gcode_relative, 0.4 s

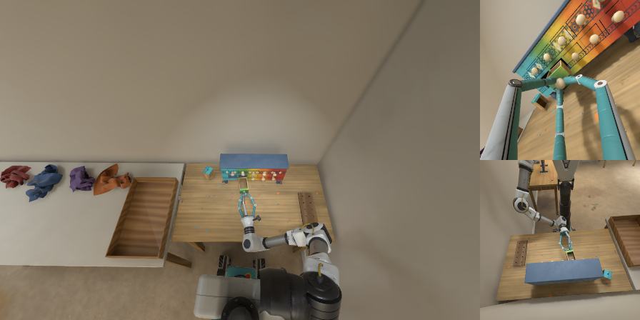R 513 9 923, 98 19 1, 5 -25 -97, 16, tips 0 -14 198, 12 7 199, -13 7 199. Base. Camera 44 -1 2040, 54 4 -84, 8 -100 0

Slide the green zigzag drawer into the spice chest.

G91 G1 X6.0 Y-0.3 Z3.5 A-1.1 B1.1 C0.2 S1.6
